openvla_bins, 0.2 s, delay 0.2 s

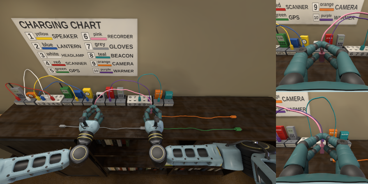R 72 92 579, -1 -68 74, 100 -1 1, 0, tips 19 -3 131, 19 6 132, -19 11 131, -19 -11 131. L -222 91 576, 0 -68 73, 100 0 1, 0, tips 18 3 131, 19 -6 132, -19 -13 131, -19 13 131. Base. Head 0 43. Camera 573, 0 -73 -68

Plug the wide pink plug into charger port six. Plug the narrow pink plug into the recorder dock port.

128 128 128 128 128 128 0 128 128 128 128 128 128 128 128 128 128 128 128 128 128 128 128 128 128 0 128 128 128 128 128 128 128 128 128 128 128 128 128 150 128 128 128
